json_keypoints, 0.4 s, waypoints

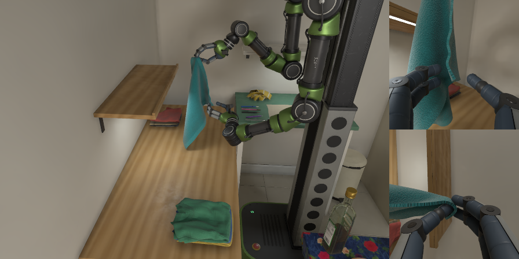R 506 -114 500, 92 33 -21, 19 7 98, 0, tips 0 -10 146, 12 4 147, -12 4 147. L 423 -77 257, 65 -73 21, -75 -66 0, 40, tips 0 29 145, 12 -28 146, -12 -28 146. Base. Camera 398 1243 891, 8 -86 -51, -100 -9 -1
{"right": {"points": [395.6, -152.8, 524.5, 504.3, -114.3, 490.0, 508.2, -113.0, 509.5], "thumb": [0.0, -9.8, 145.8], "index": [11.5, 4.4, 147.0], "middle": [-11.5, 3.6, 147.3]}, "left": {"points": [345.1, 11.2, 232.1, 400.6, -96.4, 257.2, 445.2, -56.9, 257.1], "thumb": [0.0, 28.8, 145.0], "index": [11.5, -27.8, 146.2], "middle": [-11.5, -27.8, 146.3]}, "base": [0.0, 0.0, 0.000]}

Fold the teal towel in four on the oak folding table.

{"right": {"points": [395.8, -152.9, 524.4, 504.6, -114.4, 489.9, 508.5, -113.0, 509.5], "thumb": [0.0, 16.0, 130.8], "index": [11.5, -15.9, 136.5], "middle": [-11.5, -16.9, 135.6]}, "left": {"points": [359.9, -1.1, 236.1, 415.5, -108.8, 261.0, 460.2, -69.2, 260.9], "thumb": [0.0, 29.1, 145.0], "index": [11.5, -27.5, 146.2], "middle": [-11.5, -27.5, 146.3]}}
